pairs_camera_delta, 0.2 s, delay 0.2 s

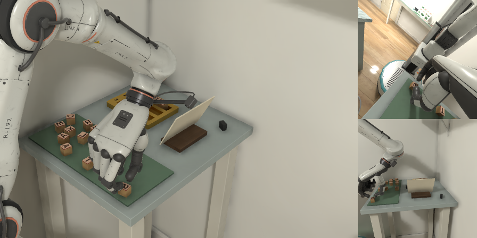R -130 154 1084, -9 86 50, -51 39 -77, 8, tips 24 46 155, 25 88 157, 9 61 106, -14 57 94, -30 56 84. Camera 769, 6 -83 -55

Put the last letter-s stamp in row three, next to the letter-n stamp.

position x=-1 y=+6 z=+5 rotation rx=+0.2 ry=+0.0 rz=+0.0 grip=-1 thumb thumb_x=+0 thumb_y=+0 thumb_z=+0 index index_x=-1 index_y=-1 index_z=-1 middle middle_x=+0 middle_y=+1 middle_z=+0 ring ring_x=+0 ring_y=-1 ring_z=+0 little little_x=+0 little_y=+0 little_z=+0
